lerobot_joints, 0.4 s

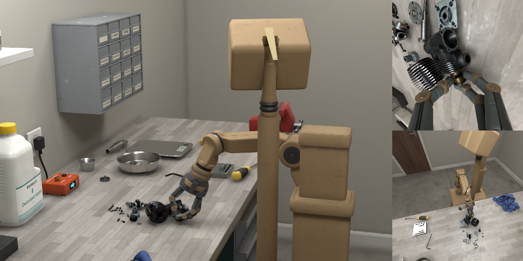R joints -87 17 81 -9 68 148, 52 406 26, -11 43 -90, 10 -89 -44, 6, tips 0 -13 122, 10 15 123, -10 -1 121. Torso joints 237. Camera -1532 -119 728, 92 28 -27, 28 -96 -1
{"j1.pos": -86.6, "j2.pos": 16.5, "j3.pos": 81.1, "j4.pos": -9.3, "j5.pos": 67.5, "j6.pos": 147.8, "grip.pos": 6, "thumb_x.pos": 0.0, "thumb_y.pos": -13.2, "thumb_z.pos": 121.7, "index_x.pos": 9.7, "index_y.pos": 15.4, "index_z.pos": 122.8, "middle_x.pos": -9.7, "middle_y.pos": -0.8, "middle_z.pos": 121.0, "t1.pos": 237.2}

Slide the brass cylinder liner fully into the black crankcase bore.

{"j1.pos": -87.6, "j2.pos": 16.1, "j3.pos": 82.2, "j4.pos": -11.1, "j5.pos": 65.6, "j6.pos": 151.2, "grip.pos": 0, "thumb_x.pos": 0.0, "thumb_y.pos": 0.1, "thumb_z.pos": 116.1, "index_x.pos": 9.7, "index_y.pos": -4.4, "index_z.pos": 113.9, "middle_x.pos": -9.7, "middle_y.pos": -2.2, "middle_z.pos": 120.4, "t1.pos": 237.2}
